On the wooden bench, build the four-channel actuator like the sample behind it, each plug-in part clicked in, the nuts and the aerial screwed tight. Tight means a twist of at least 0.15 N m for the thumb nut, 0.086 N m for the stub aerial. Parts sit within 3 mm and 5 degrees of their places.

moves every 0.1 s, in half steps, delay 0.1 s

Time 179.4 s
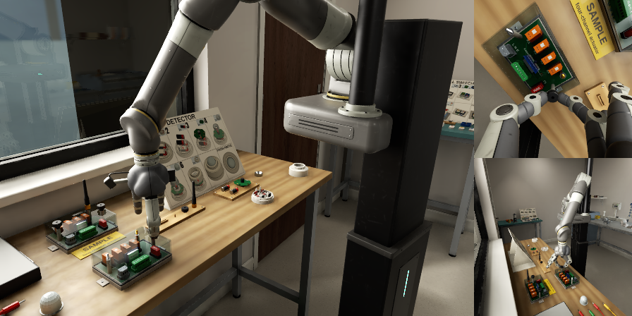C519 R452615455501600500478500598017t500478675i530608670m500518677r470606671e510468440

R497498501500598500500
R496498502502598501500i500502499r500496502e521532451
R496498502502600501500r500496502
R496498502502600501500t500514495i500504497m500479492
R495498504502600501500t500505499i500500501m500493498r500500499
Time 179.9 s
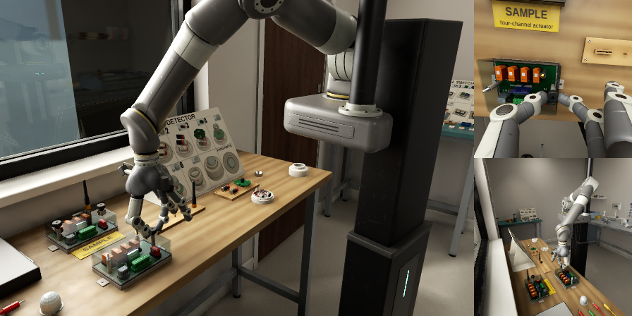C519 R452615454501600500566500575017t500479675i530605672m500518677r470599675e515475428

R497498505502592501500t500499500i500498501m500501500r500502499
R497498505502556501500t500498500m500502500
R499500504500514500500t500497499m500502499
R499500504500462500500t500496499m500503499
R501498503500420500500t500496500i500504498m500503500r500505497e489476524
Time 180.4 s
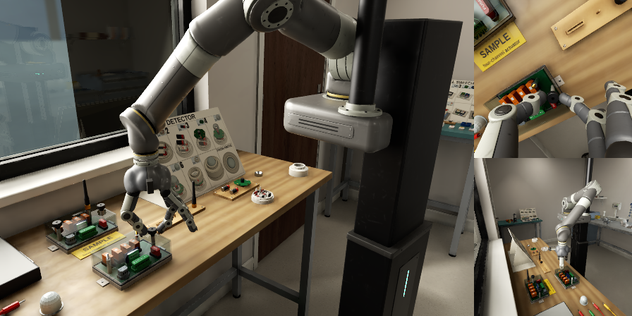C519 R451615455501600500595499532022t500476676i530603674m500522678r470600674e518481422

R500498500500404500500i500505497r500507496
R500500500500402500500i500513491m500502501r500515491
R500500500498402499500m500502500r500516489
R502498501498402499500i500510493r500513490
R500498500500402500500i500510492m500501500r500506495
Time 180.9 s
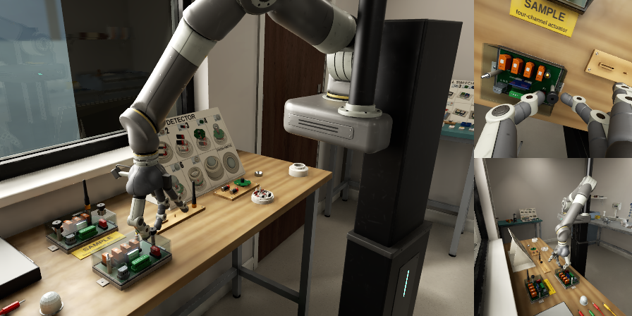C519 R451615455501600500529500596029t500473675i530614666m500525678r470616664e513473431

R500500500500402500500i500508493r500507494e484476538
R500500500498402499500r500508493
R502500501498402499500i500504496r500508493
R501498503500402500500i500505496r500505496
R502498501500404500500r500505496
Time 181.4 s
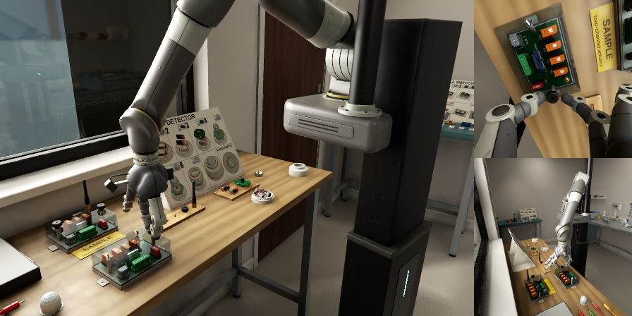C519 R451615455500600500439500579030t500472675i530620661m500526678r470621660e508466443

R500500500498404499500e486488539
R500500500498402499500t500503500i500501499m500496500
R500500500500404500500t500504500m500495500
R502498501500410500500
R502500501500444500500t500504500m500495500
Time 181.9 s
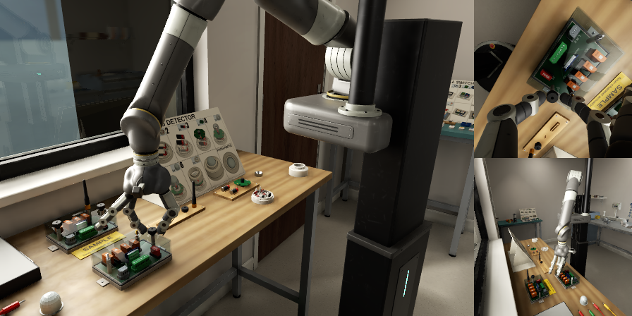C519 R451615455500600500400500498024t500475675i530625657m500522678r470623658e504462454

Rt500504500m500495500
Rt500499500m500495500
Rt500503499i500499501m500494498r500501499
R502500501500508500500t500510496i500495504m500484493r500498502
R502500501500542500500t500518493i500493506m500475488r500494505
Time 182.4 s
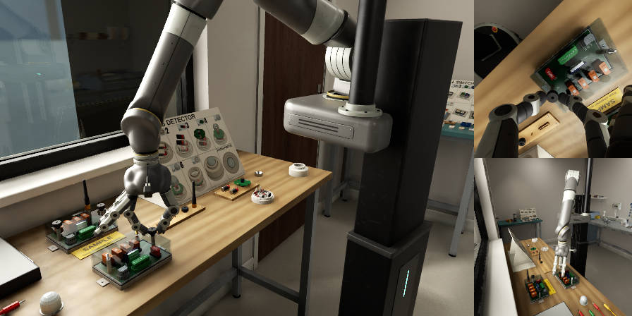C519 R451615455500600500402500482020t500476676i530625657m500519679r470623659e503462458

R502500501500580500500t500518493i500493506m500473487r500491507
R503500499500596500500t500518493i500492506r500491507
R500498500500598500500i500492506r500494505
R500498500500598500500i500492506r500497502
R500498500500598500500i500492505m500473488e518516452
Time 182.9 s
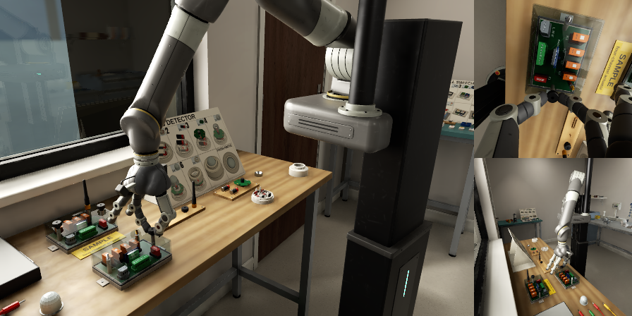C519 R451615455500600500418500557017t500478675i530613666m500518677r470610669e506464450

R500498500500598500500i500492505r500498501
R500498500500598500500r500497502
R500498500500596500500i500493504r500497502
R497498501502596501500r500496502
R497498501502598501500r500498501
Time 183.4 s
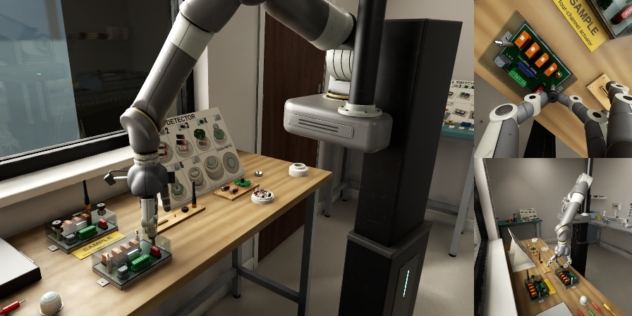C519 R451615455501600500498500600017t500478675i530603673m500518677r470606671e510469438

R499498502500598500500i500497501e520530456
R499500502500598500500r500497501
R499498502502598501500t500513495m500479491r500498501
R499498502502598501500t500504499i500501500m500493498r500499500
R498500503500590500500t500499500i500502500m500501500r500502499
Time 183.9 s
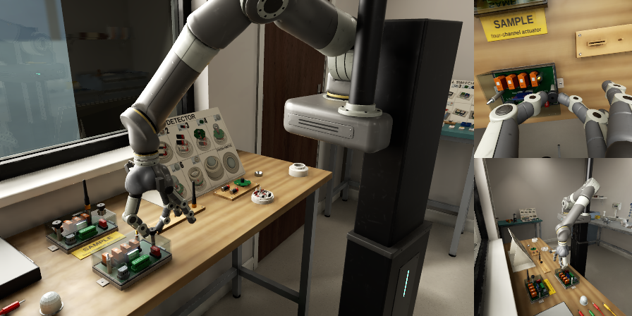C519 R451615455500600500580500560017t500478675i530598675m500518678r470602673e516477426

R498498503500554500500t500498500m500502500
R499500504502512501500t500496500m500502500
R502500501500460500500t500496500m500502499
R503500499500420500500t500497500m500502499
R499500502500404500500i500505496m500504500r500505497e484472530
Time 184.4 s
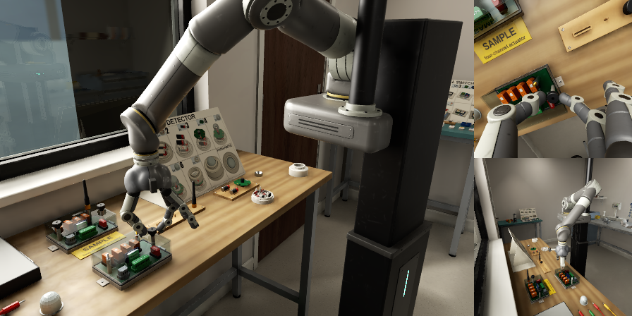C519 R451615455500600500587500550025t500474675i530601675m500522678r470604672e517479423

R502500501500402500500i500509494r500508495
R502500501500402500500t500499500i500512492r500514491
R500498500498402499500i500516489r500513490
R500500500498402499500i500515489r500511491
R500500500500402500500t500499500i500511491r500508494
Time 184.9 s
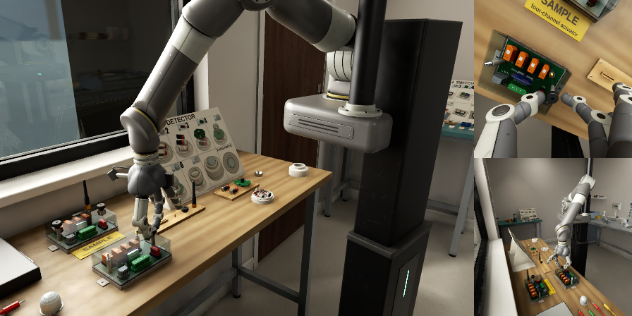C519 R451615455500600500520500598029t500473675i530612667m500525678r470616664e512471433

R502498501500402500500i500506495r500505496
R502498501500402500500i500503497e484482538
R502500501500404500500i500502498r500500499
R500500500500404500500r500501499
R500500500498402499500r500503497
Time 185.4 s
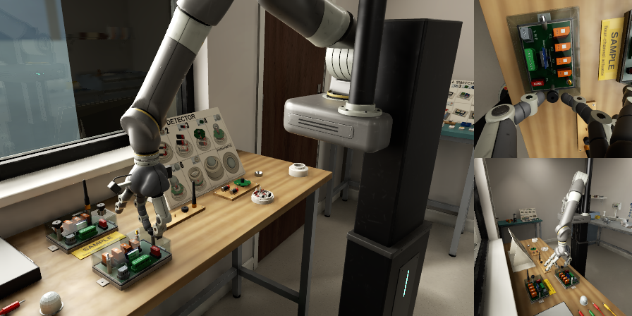C519 R451615455500600500432500573030t500472675i530624658m500525678r470623659e508465445

R502500501499402497500t500503500m500496500r500503497
R500498500500404500500t500504500m500495500r500503497
R500498500500410500500m500495500
R502500501500444500500t500504501m500495500
Rt500504501m500499500
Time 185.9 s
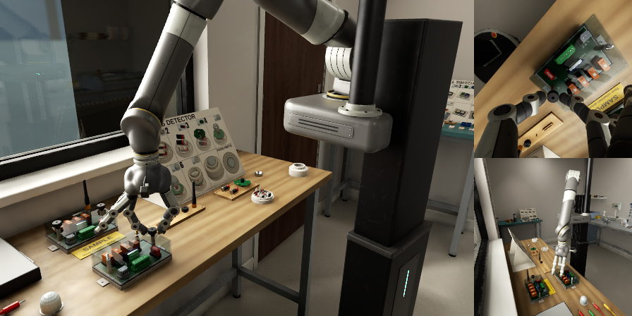C519 R451615455500600500401500484023t500475675i530624657m500521678r470621660e504462457

hold
Rt500503499i500500501m500493498r500503497
R500500500500508500500t500509496i500495504m500482493r500500499
R500500500500542500500t500516493i500493506m500472488r500496503
R500500500500580500500t500518492i500493506m500471486r500494505e511510462
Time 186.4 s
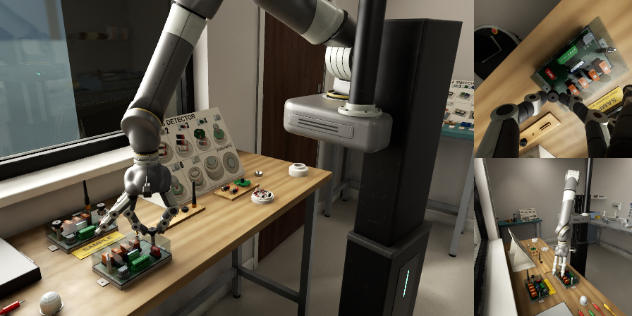C519 R451615455500600500401500488018t500478676i530622659m500519678r470619662e503462458

R501500498500596500500t500518492i500492506m500471487r500494504
R501498498500598500500i500492506r500496503
R500498500500598500500i500492506r500496502
R498498499500598500500i500492505r500494504
R498498499500598500500i500492505r500496503
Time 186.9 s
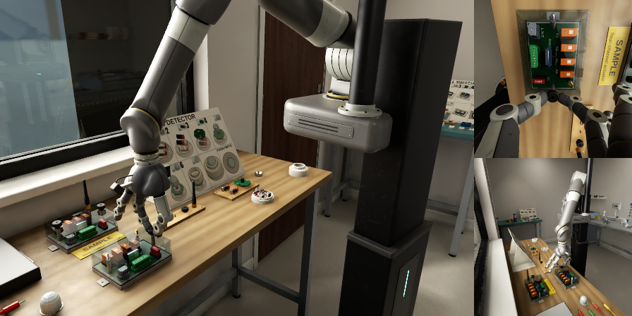C519 R451615455500600500424500564017t500478675i530612667m500518677r470611668e507465447

R498498499502598501500i500492505r500494503e520522448
R498498499502598501500i500492505r500497501
R497498501500596500500i500493504r500499500
R497498501500596500500r500496502
R497498501502598501500r500494503e520532456
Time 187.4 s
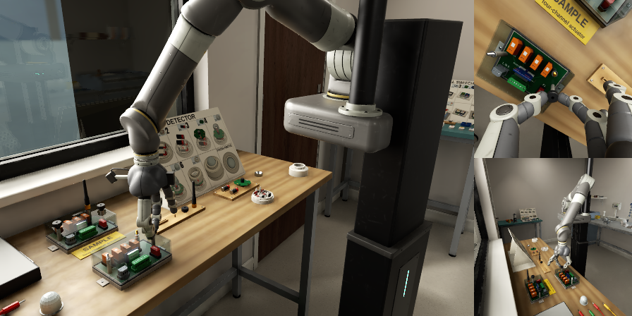C519 R451615455501600500516500599017t500478675i530599675m500518678r470604672e512470435

R497498501502598501500
R498498503501598503500t500514495i500499500m500478491r500498501
R498498503501598503500t500505499m500492498r500502499
R498498503500592500500t500499500i500501500m500501500r500504498e518534466
R498498503500556500500t500498500m500502500
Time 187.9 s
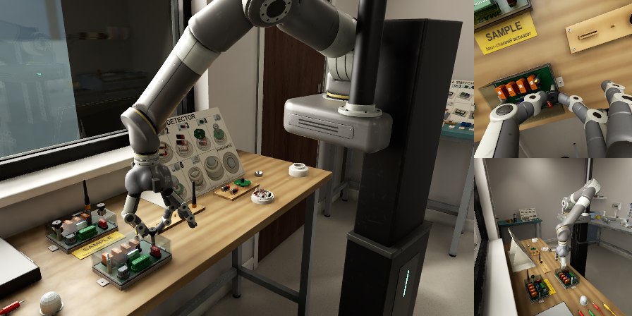C519 R451615454500600500589500545018t500478676i530597675m500519678r470600674e517478424

R498500503500512500500t500497499m500502499
R499500504500460500500t500496499m500503499
R501500503500420500500t500496500
R502500501500402500500t500498500i500504497m500503500r500504498
R502500501500400500500t500499500i500512492r500513492
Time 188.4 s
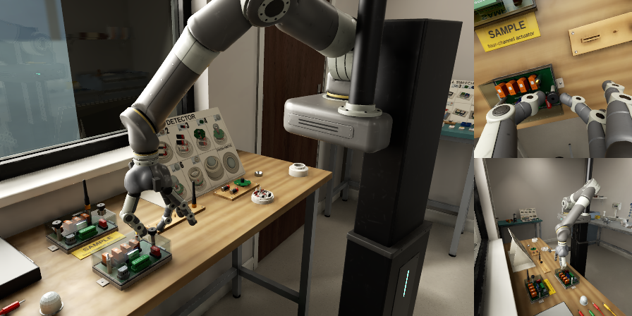C519 R451615455500600500582500557026t500474675i530599675m500523678r470602673e516478425

R500500500500402500500i500518488m500502500r500516489
R500498500500402500500t500499501i500516489r500514490e484474535
R500498500500402500500i500514490r500511491
R503500499498402499500i500509493r500507494
R502500501498404499500i500506495r500505496
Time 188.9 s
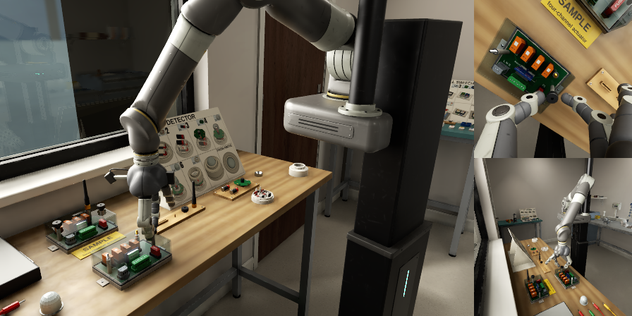C519 R451615455500600500491500600030t500472676i530620661m500526678r470621660e512470435

R499500502500404500500
R500498500500402500500i500503497
R503498499500402500500
R502500501500404500500e487488537
R502500501500404500500t500505500i500503497m500497501
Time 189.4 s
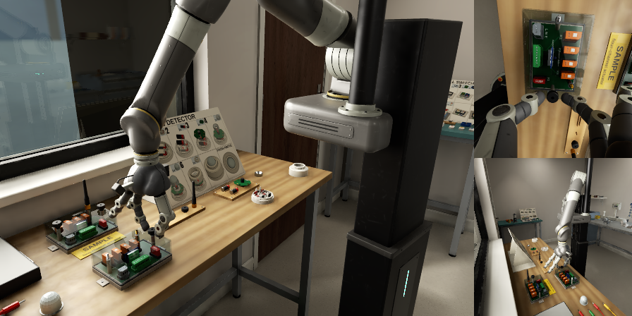C519 R451615455500600500414500551030t500472676i530622660m500526678r470625657e507464448

R500500500498402499500m500496501
R499500502499410497500t500506500m500496500
R499500502500444500500t500506500m500494500
Rt500501500m500494500
hold
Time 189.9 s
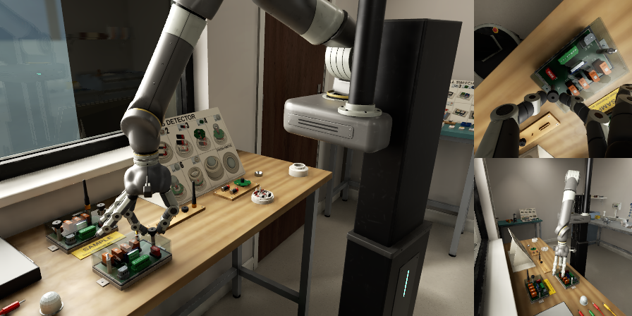C519 R451615455500600500402500481021t500477676i530621660m500521678r470625657e503462457

Rt500506498i500503497m500494497
R502500501501508498500t500514495i500500499m500484493r500496503
R502500501501542498500t500521492i500496503m500475488r500493506
R500500500500580500500t500520492i500494505m500472487r500492507
R500498500500596500500t500520492i500494504m500472487r500492506
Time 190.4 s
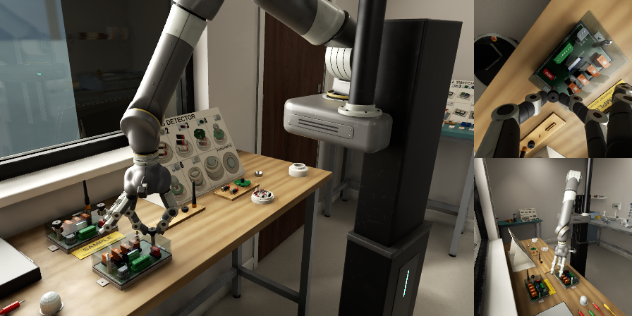C519 R451615455501600500400501495017t500479676i530617664m500519678r470621660e504462456

R500498500500598500500i500496503r500492506e518512452
R500498500502598501500i500497502r500492506
R499498502502598501500i500495503r500492505
R499498502502598501500i500497502r500493505
R499498502500598500500i500497502r500497502
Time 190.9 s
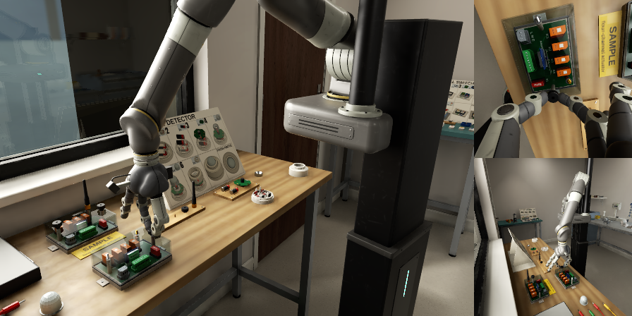C519 R451615455501600500445500583016t500479676i530608670m500519678r470608670e508466443

R499498502500598500500i500496502r500497502
R499498502502596501500i500497501r500501499
R499498502502596501500e521526454
R498498503502598501500i500496502
R498500503502598501500i500494503
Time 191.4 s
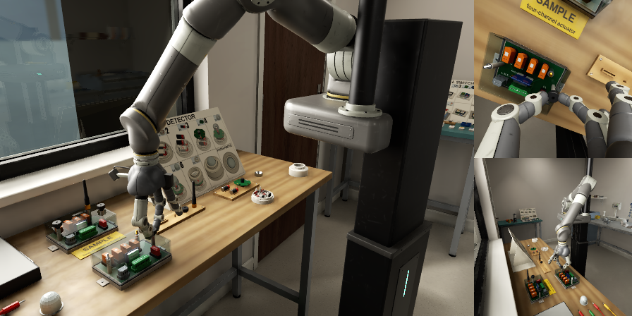C519 R451615455501600500535500594017t500479676i530604672m500519678r470603673e513472432

R499500504502598501500t500515494i500495502m500478491r500504498
R499498504500598500500t500505498i500501499m500492497r500501499
R499498504500592500500t500499500i500505498m500501500r500499500e518534466
R499498504502556501500t500498500i500505498m500502500r500499501
R501500503503512499500t500496500m500502500
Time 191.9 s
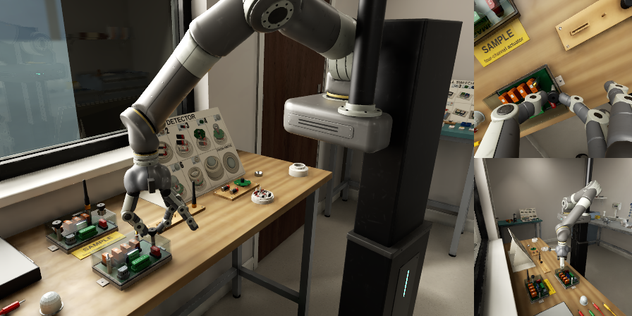C519 R451615455500600500595500533020t500478676i530603673m500521678r470603673e518481422

R502500504501460498500t500495500m500503500
R502502504498418499500t500494500i500510493m500504500r500510493
R502500501498402499500t500496500i500514491r500511492
R501500498500402500500i500515490r500516488
R501500498500402500500i500512491r500512491e485472533
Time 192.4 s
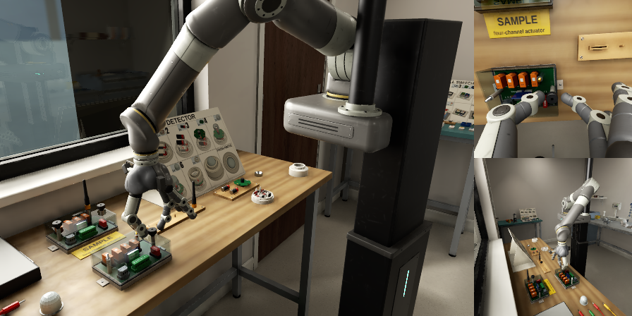C519 R451615455500600500569500572029t500473676i530611667m500525678r470610669e515477427

R500498500500402500500i500507494r500510492
R502500501500402500500
R502500501498402499500i500503497r500503497
R500500500498402499500
R500500500500404500500
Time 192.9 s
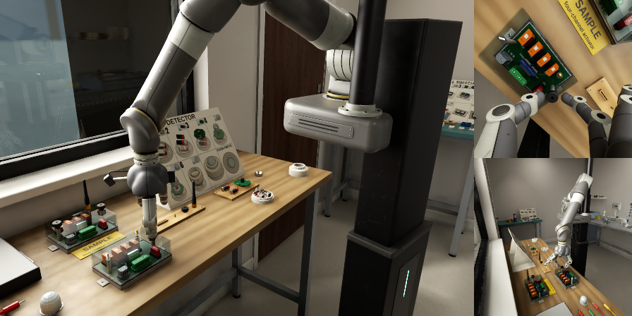C519 R451615455500600500472500596031t500472676i530623659m500526678r470623659e511469437

R500498500500404500500i500503497r500503497e487482537
R502498501500402500500i500504496r500504496
R500500500500402500500
R502500501498404499500t500504500i500503497m500495500r500503497
R500500500498404499500t500505500m500494500
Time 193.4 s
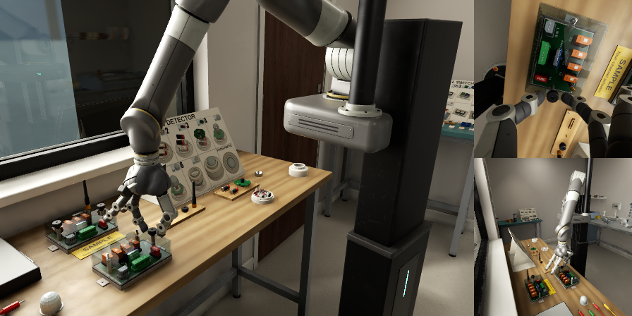C519 R451615455500600500406500534031t500472676i530622659m500526678r470622660e506464449

R499500502500410500500t500505500
R500500500500444500500t500505500m500494500
R500498500500482500500t500501500m500494500
Rt500501499m500498499
R502500501t500508497i500502498m500488495r500502498
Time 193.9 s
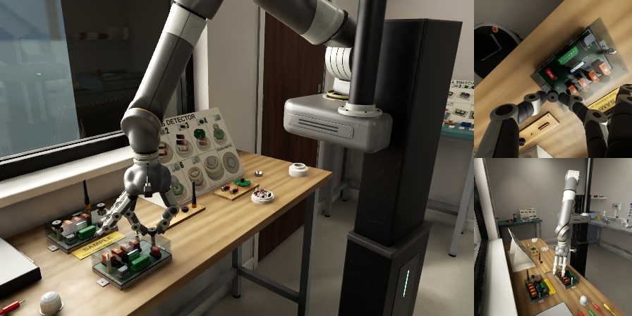C519 R451615455500600500402500481020t500476676i530621660m500520679r470621661e504462457

R502500501500508500500t500516494i500498502m500478490r500498501
R502500501500542500500t500520492i500494505m500471486r500495504
R502498501500580500500i500492506r500493505e513510458
R501498498500596500500i500492506r500495504
R501498498500598500500i500493505r500497502
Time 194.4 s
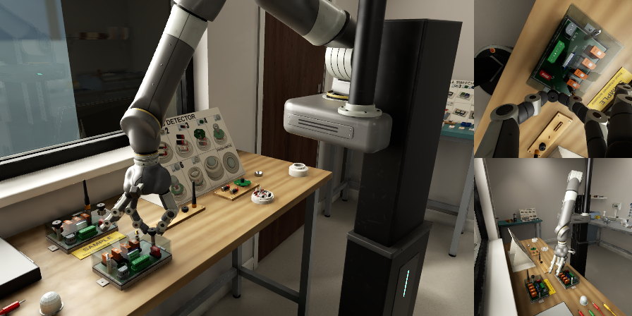C519 R451615455500600500403500522017t500478675i530614666m500519678r470611668e505463453

R500498500500598500500i500494504r500499500
R500498500500598500500i500495503
R498498499500598500500
R498498499500598500500i500496502r500504498
R499498502502596501500i500495502
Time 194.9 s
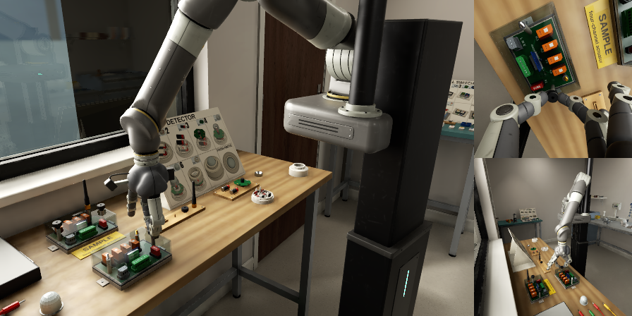C519 R451615455500600500462500592017t500478675i530606671m500518678r470603673e509467441

R499498502502596501500e521528451
R499498502500598500500i500495503
R499498502500598500500i500493503r500499500
R499498502502598501500
R499498502502598501500t500514495i500498501m500478491
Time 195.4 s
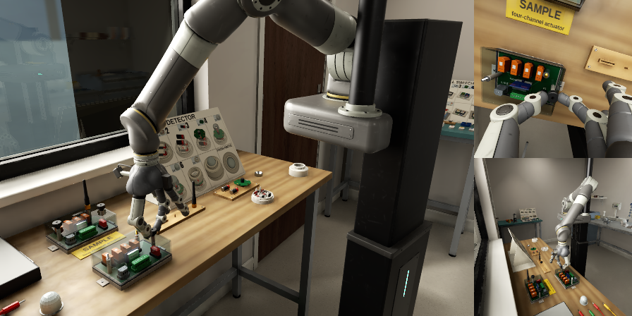C519 R451615455501600500543500590017t500478675i530599674m500518678r470607671e514474429

R498498503500598500500t500505499i500503499m500492498r500501500
R498498503500590500500t500499500i500505498m500501500e517534468
R498498503502556501500t500498500m500502500r500501500
R501500503502512501500t500496499m500502499
R502500504500460500500t500495500m500502499
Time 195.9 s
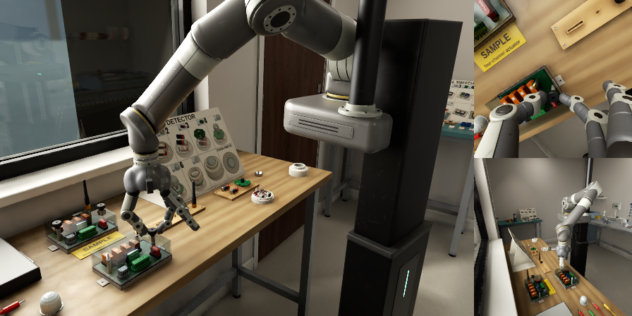C519 R451615454500600500595500531021t500477676i530600674m500522679r470608671e519482421

R501500503500420500500t500495500i500512493m500504499r500506496
R500500500500404500500t500497500i500516490m500504500r500510492
R502500501500400500500i500516489r500508494
R502500501498400499500i500513490r500513489e481472535
R502500501499402497500i500510492r500512490
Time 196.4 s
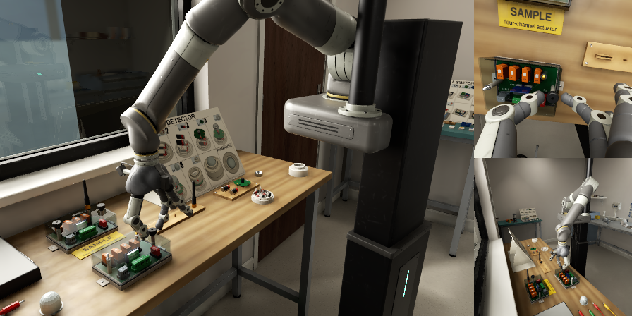C519 R451615455500600500546500589030t500472675i530615664m500526678r470612668e515475428

R500500500500402500500r500512490
R500498500500402500500i500504497r500507494
R502498501500404500500
R500498500500402500500i500501499r500504496
R500500500500402500500
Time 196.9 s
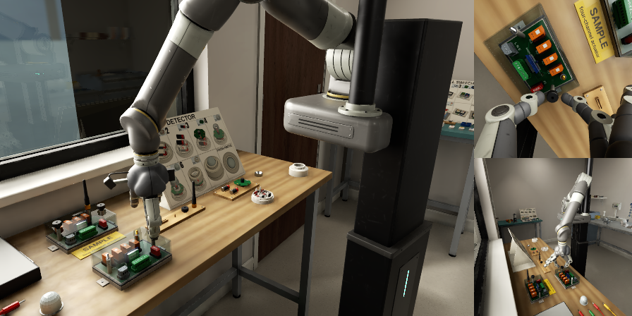C519 R451615455500600500455500589030t500472675i530625657m500526678r470621660e510468439

R500500500498404499500r500505496
R502498501498404499500i500502498r500503497
R501500503500402500500t500503500i500502498m500497500r500503497
R500500500500402500500t500504500m500496500e488492535
R500498500500410500500m500496500
